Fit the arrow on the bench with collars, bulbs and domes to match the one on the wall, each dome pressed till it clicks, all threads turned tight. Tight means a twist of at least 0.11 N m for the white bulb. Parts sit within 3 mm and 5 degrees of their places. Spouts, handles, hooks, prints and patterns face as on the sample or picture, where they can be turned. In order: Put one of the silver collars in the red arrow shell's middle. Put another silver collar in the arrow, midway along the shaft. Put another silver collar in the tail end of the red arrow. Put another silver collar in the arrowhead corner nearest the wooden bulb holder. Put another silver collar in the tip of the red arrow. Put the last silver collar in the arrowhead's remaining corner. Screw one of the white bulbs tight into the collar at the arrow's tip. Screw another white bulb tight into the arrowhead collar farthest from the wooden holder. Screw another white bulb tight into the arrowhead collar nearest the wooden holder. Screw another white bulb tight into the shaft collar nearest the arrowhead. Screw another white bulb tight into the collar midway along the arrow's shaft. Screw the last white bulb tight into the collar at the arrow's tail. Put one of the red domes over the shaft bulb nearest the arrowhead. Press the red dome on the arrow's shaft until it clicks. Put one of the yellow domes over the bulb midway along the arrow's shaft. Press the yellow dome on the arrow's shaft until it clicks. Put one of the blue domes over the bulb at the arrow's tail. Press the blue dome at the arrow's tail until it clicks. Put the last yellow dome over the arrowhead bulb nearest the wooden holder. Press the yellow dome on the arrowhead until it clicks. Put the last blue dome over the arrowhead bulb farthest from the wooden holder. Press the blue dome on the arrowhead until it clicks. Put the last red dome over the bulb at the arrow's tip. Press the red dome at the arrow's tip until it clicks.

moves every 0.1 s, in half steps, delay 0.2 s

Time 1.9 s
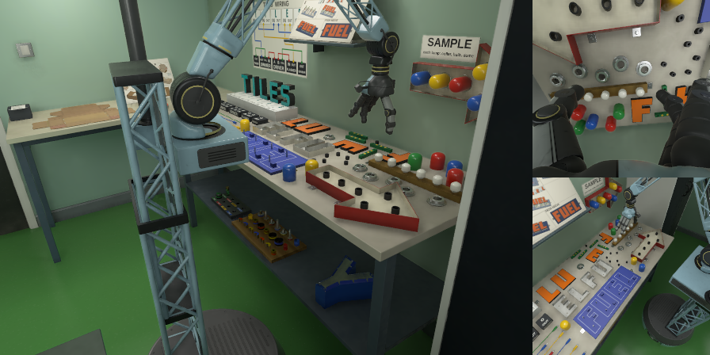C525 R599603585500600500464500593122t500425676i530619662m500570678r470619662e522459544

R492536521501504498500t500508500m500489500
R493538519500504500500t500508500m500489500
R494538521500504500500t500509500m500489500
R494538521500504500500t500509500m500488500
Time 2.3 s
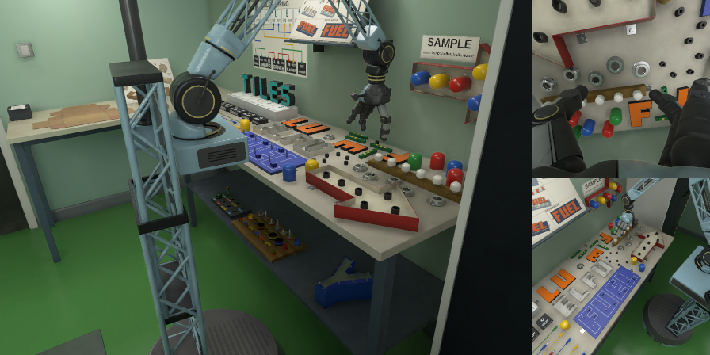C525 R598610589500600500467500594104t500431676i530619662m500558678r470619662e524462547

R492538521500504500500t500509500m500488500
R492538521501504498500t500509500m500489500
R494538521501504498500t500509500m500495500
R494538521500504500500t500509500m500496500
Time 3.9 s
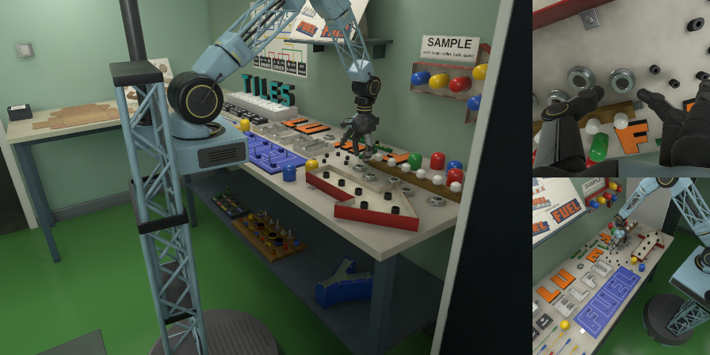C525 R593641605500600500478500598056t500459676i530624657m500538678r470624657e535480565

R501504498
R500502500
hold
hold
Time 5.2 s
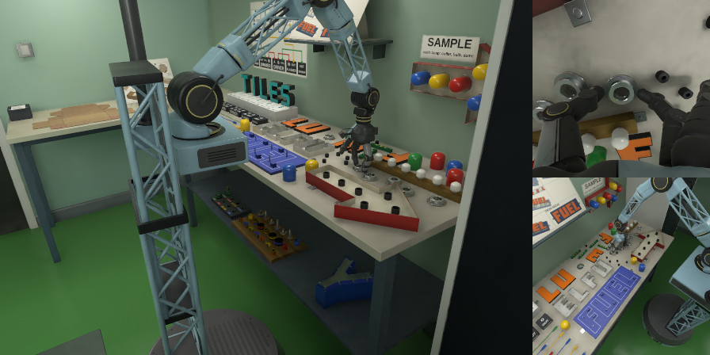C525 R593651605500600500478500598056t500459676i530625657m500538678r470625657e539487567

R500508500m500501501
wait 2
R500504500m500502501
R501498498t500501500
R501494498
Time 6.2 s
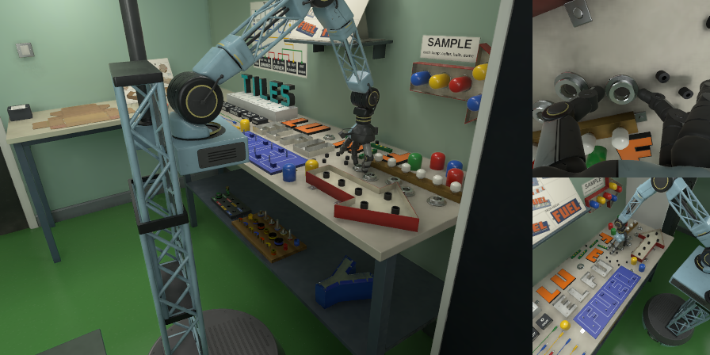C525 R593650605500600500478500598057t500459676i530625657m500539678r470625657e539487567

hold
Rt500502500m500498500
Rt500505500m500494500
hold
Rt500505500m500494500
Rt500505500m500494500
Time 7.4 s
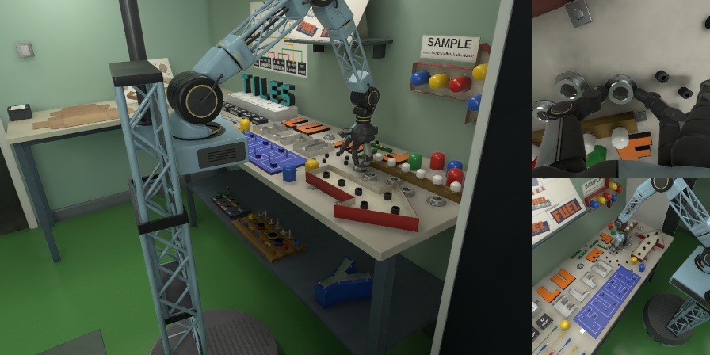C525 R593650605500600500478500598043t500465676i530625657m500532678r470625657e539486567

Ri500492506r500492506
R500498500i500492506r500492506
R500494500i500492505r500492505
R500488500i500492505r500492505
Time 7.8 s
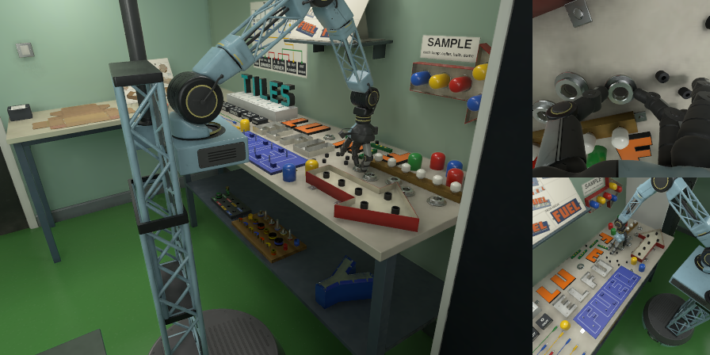C525 R593650605500600500478500598042t500466676i530614665m500531678r470614665e539486567

R499480496i500492505r500492505
R497472487i500492505r500492505e486476492
R491452464500502500500i500492505r500492505
R483438441500504500500
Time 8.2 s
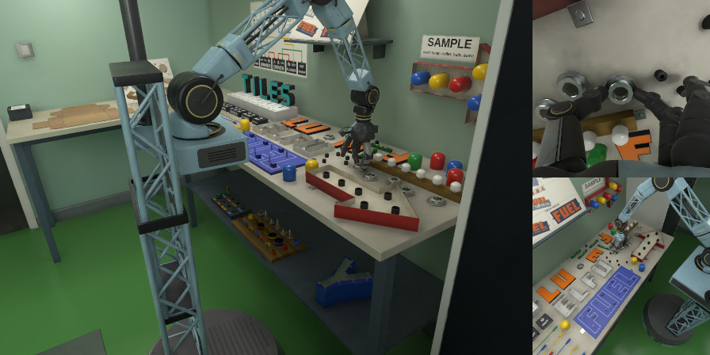C525 R593648605500600500478500598042t500466676i530606671m500531678r470606671e538485566

R479438418500506500500
R475454402500508500500
R473474395499508502500
R471490393499508502500
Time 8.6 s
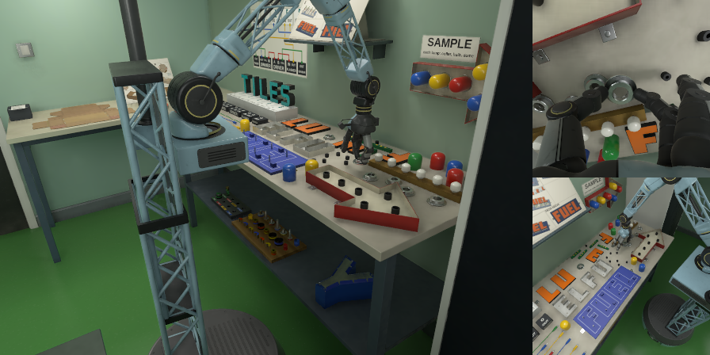C525 R590637594500600500480500598042t500466676i530599675m500531678r470599675e533474558

R471498393499508502500
R471500393500508500500
R471500393500510500500
R471498393498508501500
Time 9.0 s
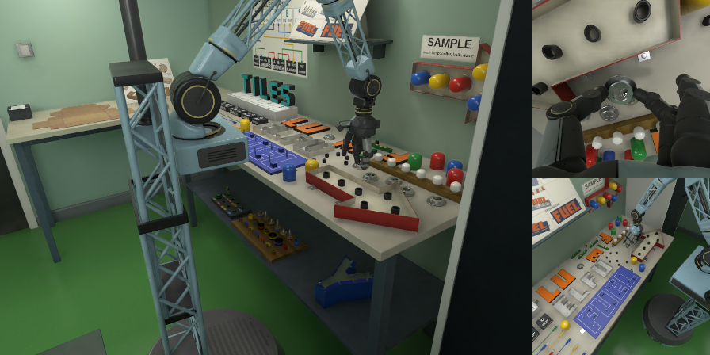C525 R584634568500600500487500599042t500466676i530598676m500531678r470598676e529465542

R474500399498508501500
R475502410500506500500
R483504433500506500500
R489506458
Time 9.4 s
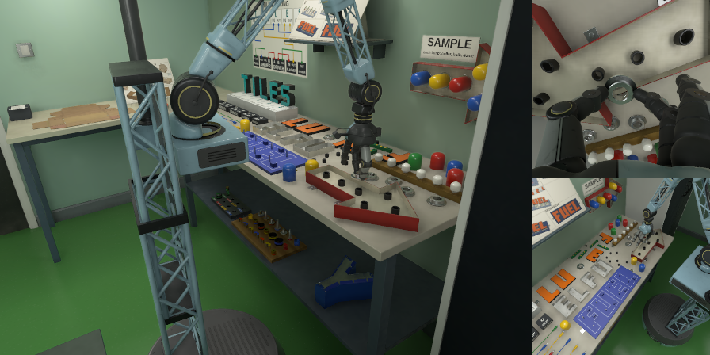C525 R578634547500600500493500600042t500466676i530598676m500531678r470598676e528461530

R494508484
R497508495
hold
R500502500
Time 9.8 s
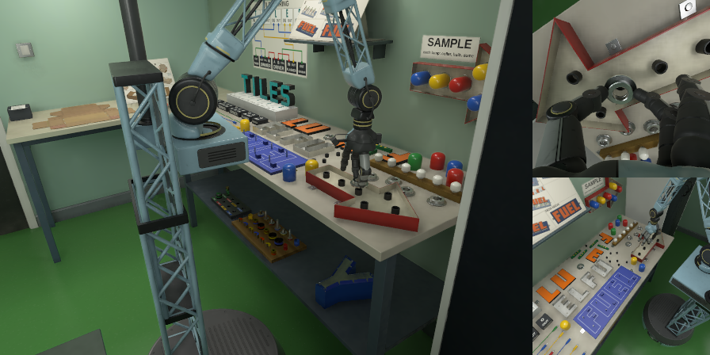C525 R576635539500600500495500600042t500466676i530598676m500531678r470598676e528461527

R502502501
hold
hold
hold
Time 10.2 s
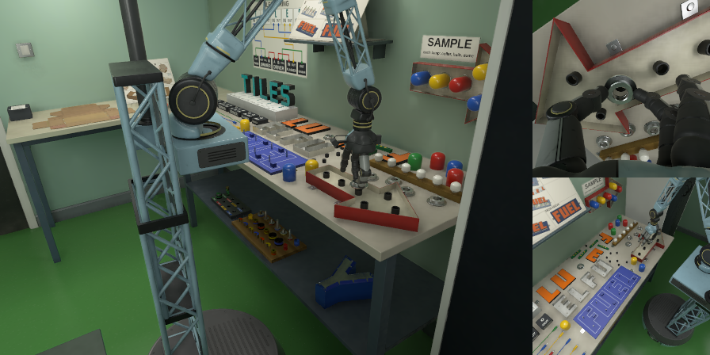C525 R576636539500600500495500600042t500466676i530598676m500531678r470598676e529462527

hold
R499506502
R498514501
R498516501
R500514500
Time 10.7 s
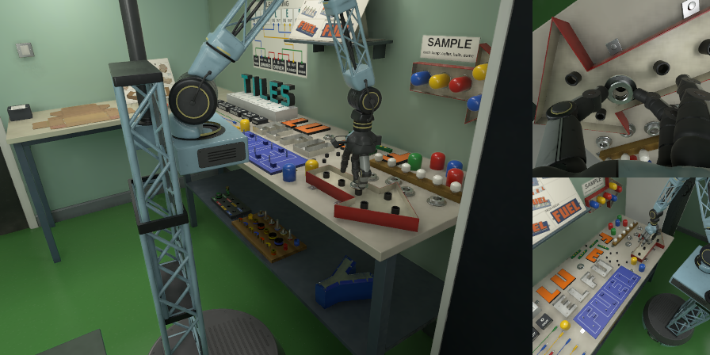C525 R576637539500600500495500600042t500466676i530598676m500531678r470598676e529462527

R502510501
R504506501
R502502499
R501504498
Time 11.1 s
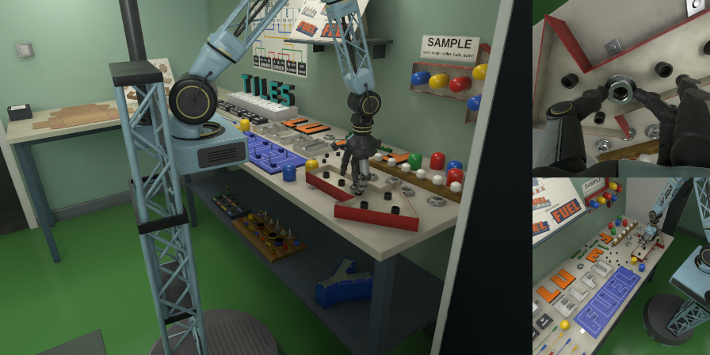C525 R576640539500600500495500600042t500466676i530598676m500531678r470598676e532464528

R499508498
R498514499
R499516502
R499516502
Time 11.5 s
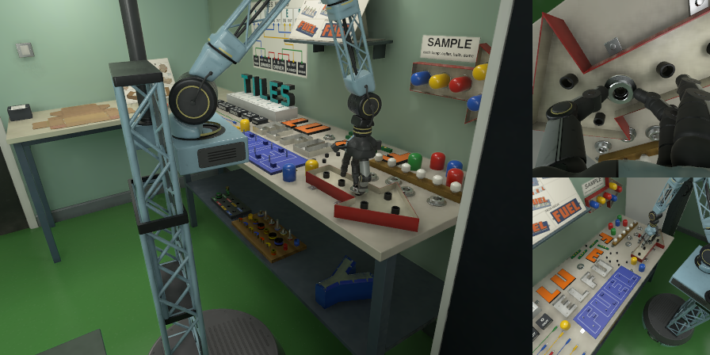C525 R576641539500600500495500600042t500466676i530598676m500531678r470598676e533466528

R500512500
R500508500
hold
hold
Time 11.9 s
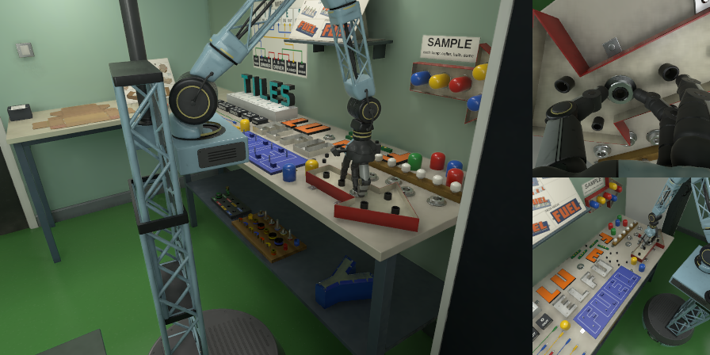C525 R576644539500600500495500600042t500466676i530598676m500531678r470598676e535468529

hold
Rt500504499m500493498
Rt500499500m500499500
Rm500501500
Rt500499500m500501500
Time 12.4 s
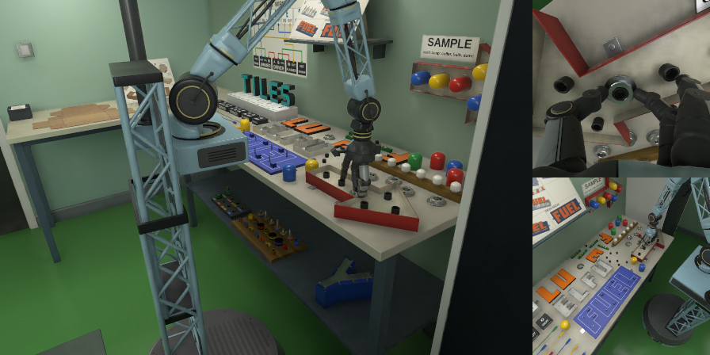C525 R576644539500600500495500600043t500465676i530598676m500531678r470598676e535468529

Rt500499500m500502500
Rt500499500
Rt500497500m500503500
Rm500502500
Rt500499500i500511494m500502500r500511494
Ri500515491r500515491
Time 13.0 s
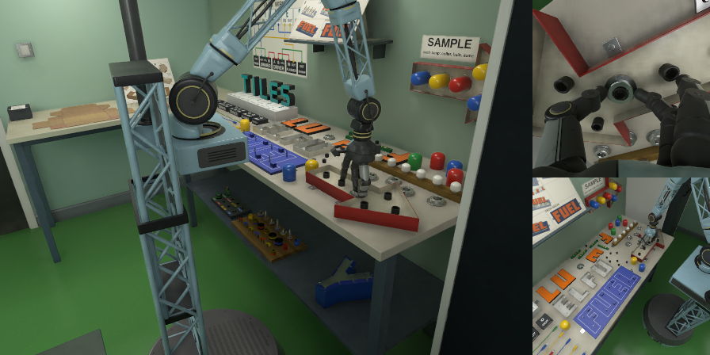C525 R576644539500600500495500600048t500463676i530598676m500534678r470598676e535468529

R500496500i500514491r500514491
R499486502i500510492r500510492
R505474512i500510492r500510492e480484511
R513460527500498500500i500511491r500511491
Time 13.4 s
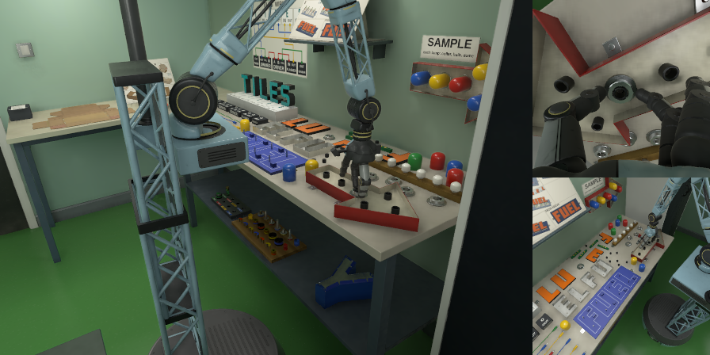C525 R576643539500600500495500600050t500462676i530613666m500535678r470613666e534467529

R526460549500494500500r500509493
R537470568500492500500i500505496
R544486583500490500500
R548496590500490500500i500501499
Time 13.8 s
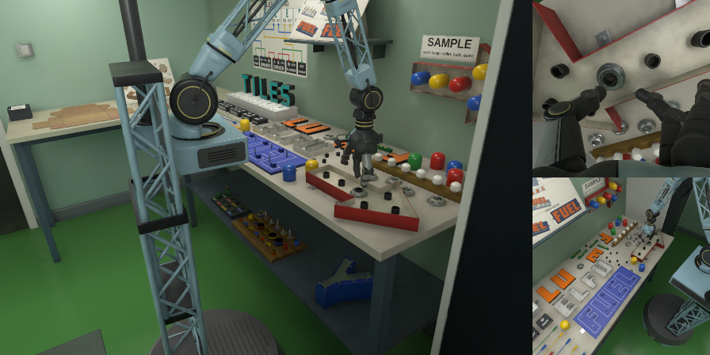C525 R580636546500600500492500600050t500462676i530623658m500536678r470624658e530464531

R547500592500490500500
R547502592500490500500
R546508589500490500500
R542518582500490500500
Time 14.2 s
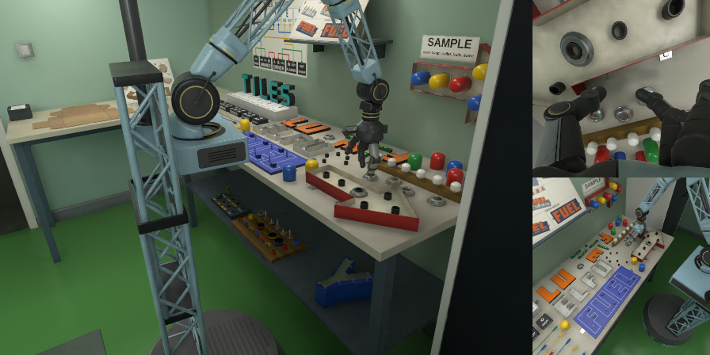C525 R589635565500600500485500599050t500462676i530624657m500536678r470625657e532467541

R533524563501492498500
R522524541501494498500
R513518522
R504512509
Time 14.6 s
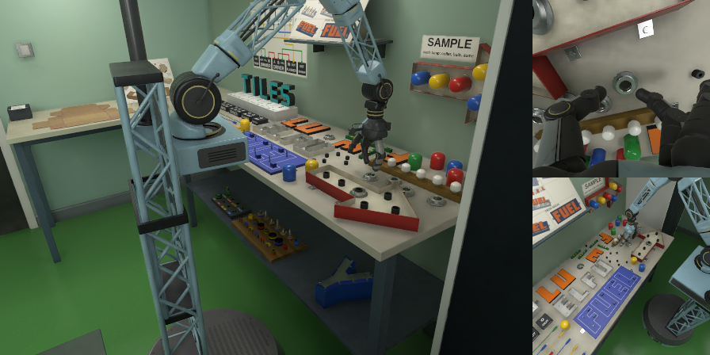C525 R597639581500600499479501598050t500462676i530625657m500536678r470625657e537475550

R499508502
hold
R501502498
hold
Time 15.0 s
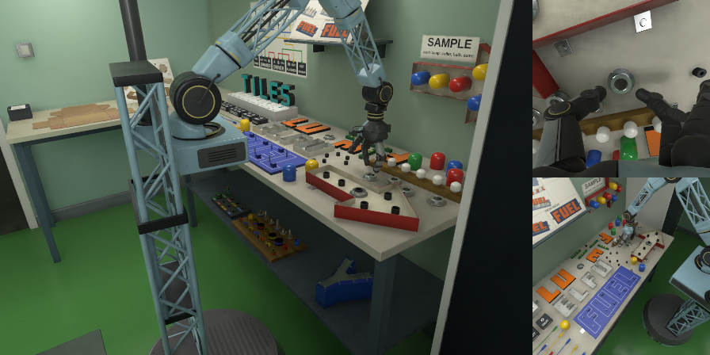C525 R598641583500600500478500598050t500462676i530625657m500536678r470625657e539478552

hold
hold
R498514499t500497500m500503500
R496530499
R498534499
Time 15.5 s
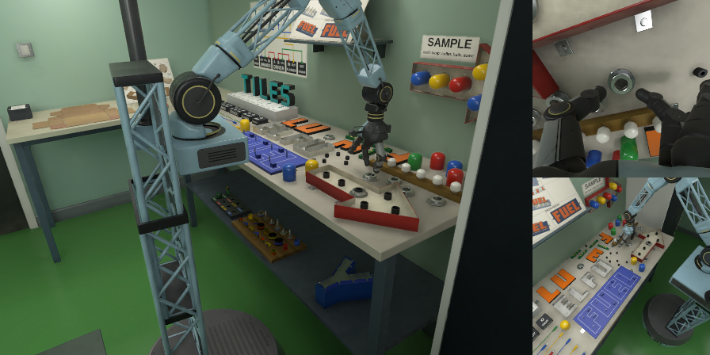C525 R599642583500600500478500598050t500462676i530625657m500536678r470625657e539478552

R500528500
R499522498
R501516498
R500508500
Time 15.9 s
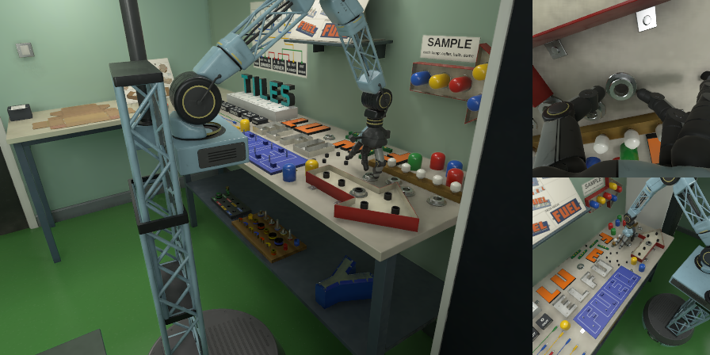C525 R598648582500600500478500598055t500460676i530625657m500538678r470625657e542482553

hold
hold
hold
Rt500502500m500498500
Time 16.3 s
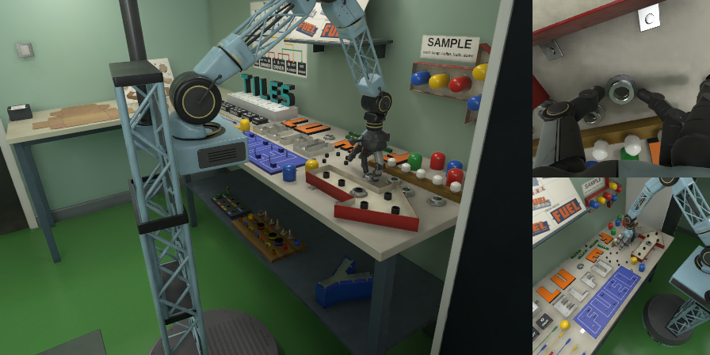C525 R598650582500600500478500598055t500460676i530625657m500538678r470625657e543484553

Rt500505500m500494500
hold
Rt500505500m500494500
Rt500505500m500494500
Rt500505500m500494500
Rt500505500m500494500
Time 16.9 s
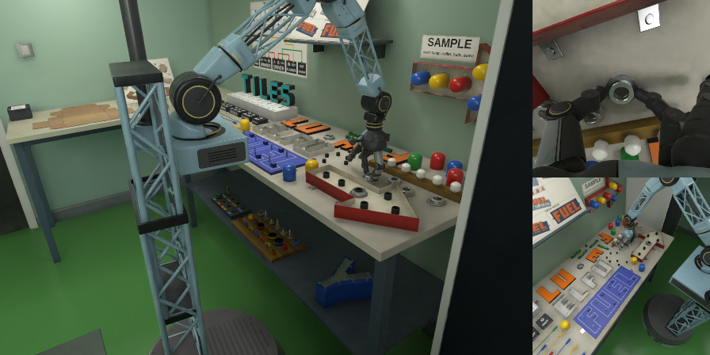C525 R598650582500600500478500598045t500464676i530625657m500533678r470625657e543484553

Rt500501500m500497499
Rt500503499i500497503m500493498r500498502
Rt500506498i500493506m500488496r500494505
Rt500508498i500493506m500487496r500491508
Rt500509498i500492506m500487496r500492507
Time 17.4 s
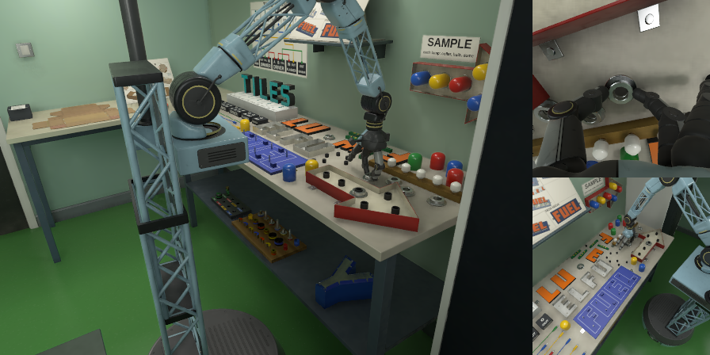C525 R598650582500600500478500598040t500467676i530624657m500529679r470624657e543484553

Ri500492506r500492506
R500496500i500492506r500492506
R498490499t500508498i500492505r500494504
R495482496i500492505
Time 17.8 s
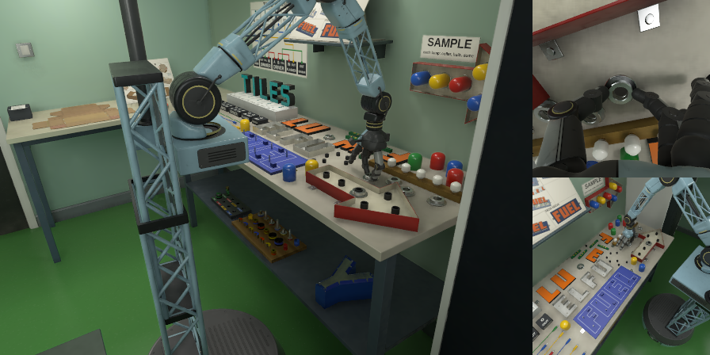C525 R598650582500600500478500598038t500467676i530615665m500528678r470615666e543484553

R486474490502502501500i500492505
R471458478502504501500i500492505r500502499
R452444462500508500500i500493504e453440481
R437440451500510500500e443432480
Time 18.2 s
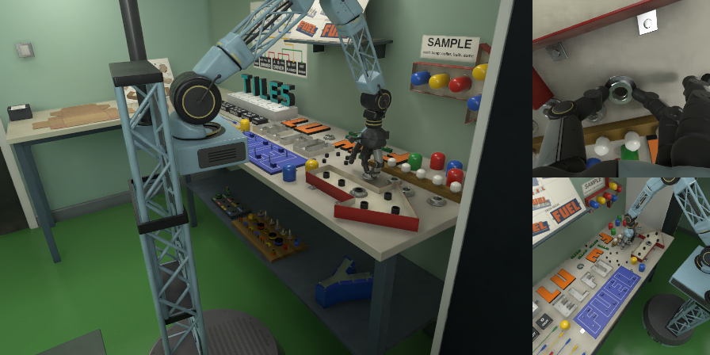C525 R596646581500600500479500598038t500467676i530604672m500528678r470604673e540478550

R424450446499510502500e445434474
R421468441499512502500e452446470
R420484437499512502500i500498501
R425496442499512502500
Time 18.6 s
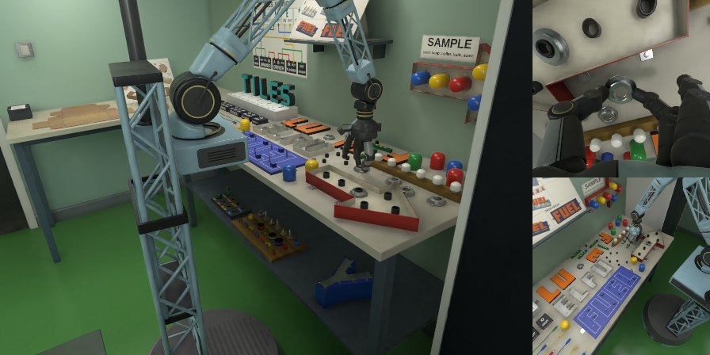C525 R582635571500600501485499599038t500467676i530599675m500528678r470607671e528465545

R433500450499510502500
R452504464498508501500
R471506478
R488508492500502500500
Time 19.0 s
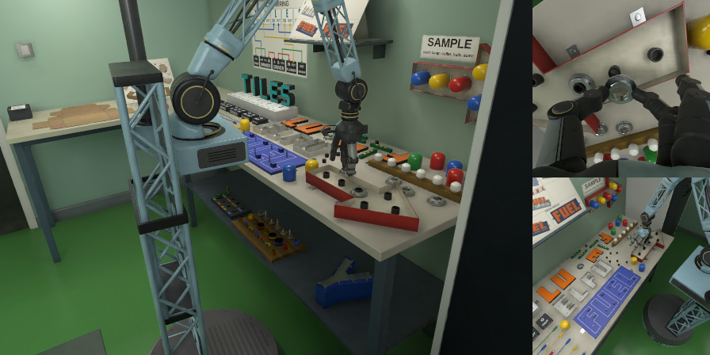C525 R568634560500600501493499600038t500467676i530598676m500528678r470607671e523460541

R495508496
R501506498
hold
hold
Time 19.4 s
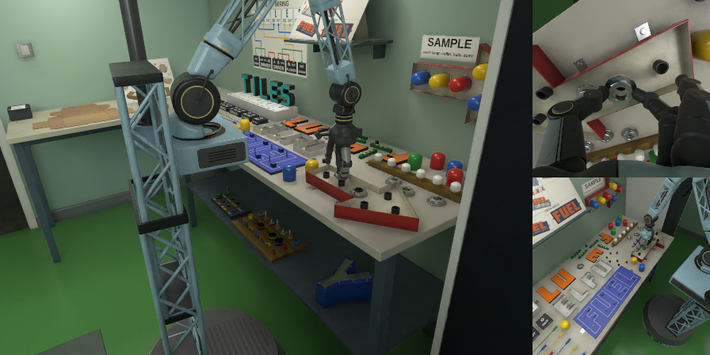C525 R564635557500600500495500600038t500467676i530597676m500528678r470607671e523459541

hold
R500500500
hold
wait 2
R498500501
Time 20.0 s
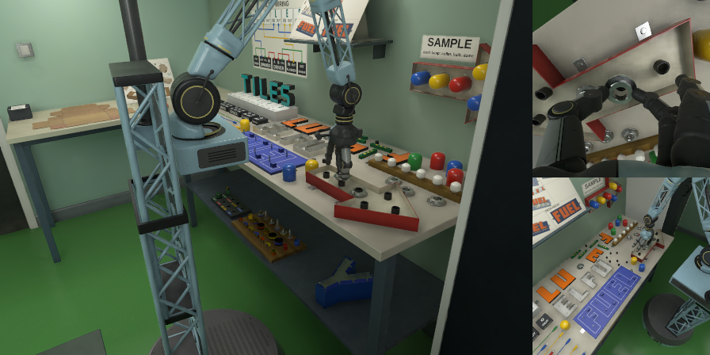C525 R565636557500600500495500600038t500467676i530597676m500528678r470607671e524460541

R497504503
R497508503
R499512502
R499514502
R500514500
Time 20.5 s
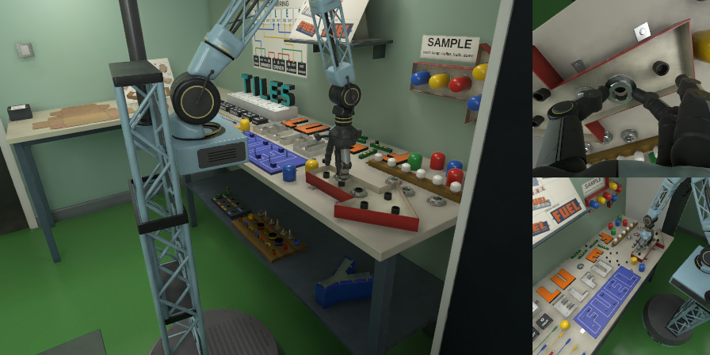C525 R564637558500600500495500600038t500467676i530597676m500528678r470607671e525461542

R502510501
R502506501
R502506499
R502508499
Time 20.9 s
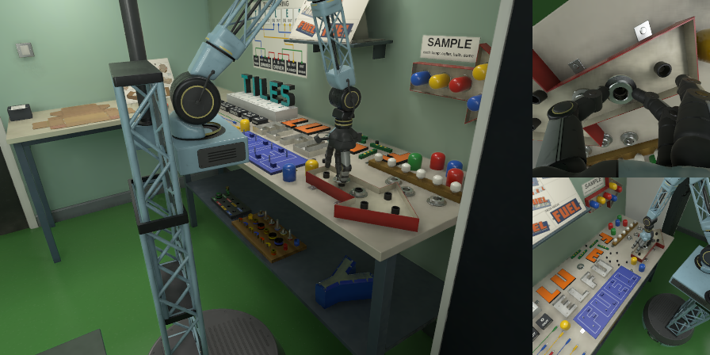C525 R564639558500600500495500600038t500468676i530597676m500528678r470607671e526462543

R501514498
R500520500
R500524500
R500528500
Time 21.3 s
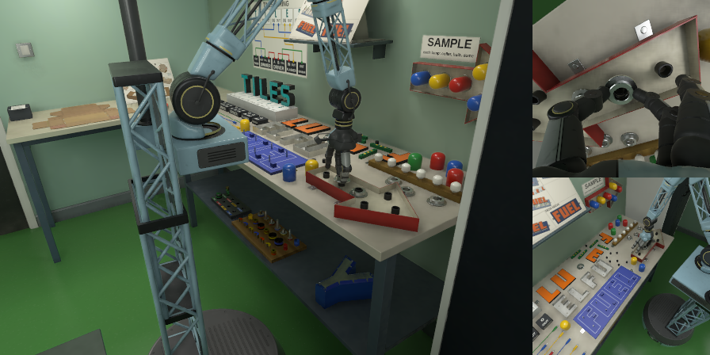C525 R565640558500600500495500600038t500469675i530597676m500530678r470607671e527463543

R500530500
R500532500
hold
hold
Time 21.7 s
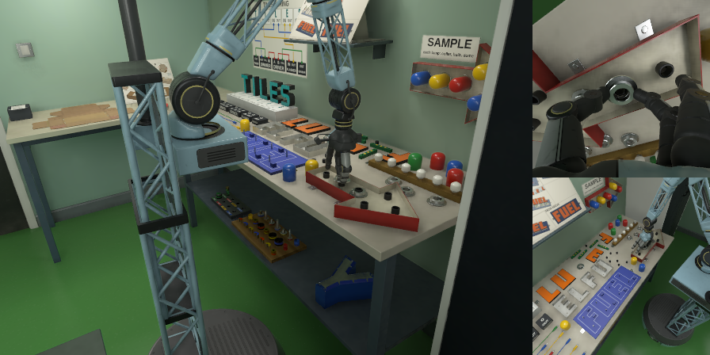C525 R565640558500600499495501600038t500470674i530597676m500531677r470607671e527463544

R500514500
R500496500
R498480499
R498470499
